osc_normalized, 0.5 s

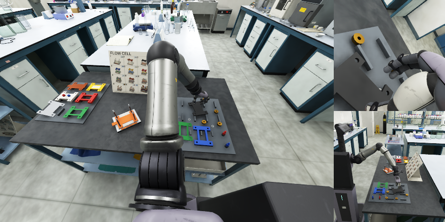R -116 -622 84, 0 0 -100, -97 -26 0, 51, tips 13 7 104, 20 71 106, 5 72 105, -8 34 56. Base. Head -86 49. Camera 55 -81 603, 5 -66 -75, -100 -7 0

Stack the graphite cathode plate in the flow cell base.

[-0.001, -0.004, -0.199, -0.012, -0.003, -0.001, -0.28, 0.000, 0.000, 0.000, 0.000, 0.000, 0.000, 0.000, 0.000, 0.000, 0.000, 0.000, 0.000, 0.000, 0.000, 0.000, 0.000, 0.000]
